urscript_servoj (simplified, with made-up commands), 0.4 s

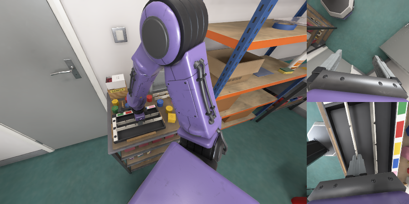R joints 157 -1 -6 132 17 -29 116, 381 -272 836, 1 1 -100, 84 -54 0, 2. L joints 165 -14 -38 98 49 -94 -12, 429 402 1100, 0 0 -100, 0 100 0, 94. Torso joints 662. Base. Head -50 47. Camera 101 -62 1379, 44 -53 -73, -77 -64 0
right: servoj([2.7433, -0.0163, -0.1024, 2.3008, 0.2928, -0.5108, 2.0315])
right: rq_move(250)
left: servoj([2.8772, -0.2389, -0.6685, 1.7165, 0.8472, -1.6387, -0.2073])
left: rq_move(0)
set_torso([0.662])
set_base([0.000, 0.000, 0.0000])
set_head([-0.8811, 0.8116])

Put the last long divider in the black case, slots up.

right: servoj([2.7250, -0.0061, -0.1046, 2.2942, 0.2804, -0.4949, 2.0095])
right: rq_move(255)
set_base([0.000, 0.000, 0.0001])
